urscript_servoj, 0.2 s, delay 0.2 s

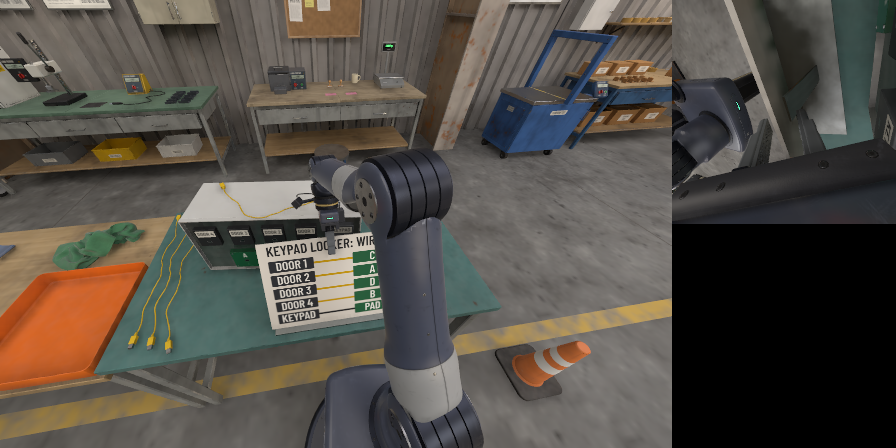R joints -21 38 71 5 96 102, 441 169 250, -43 -7 -90, 89 14 -43, 33. Torso joints 591. Base. Head 0 45. Camera 23 154 760, 71 0 -70, 0 -100 0
servoj([-0.3701, 0.6695, 1.2372, 0.0869, 1.6745, 1.7765])
rq_move(178)
set_torso([0.591])
set_base([0.000, 0.000, 0.0000])
set_head([-0.0007, 0.7806])

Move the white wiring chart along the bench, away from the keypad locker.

servoj([-0.3718, 0.6667, 1.2651, 0.0874, 1.6477, 1.7758])
set_base([0.000, 0.000, -0.0003])
set_head([0.0014, 0.7803])
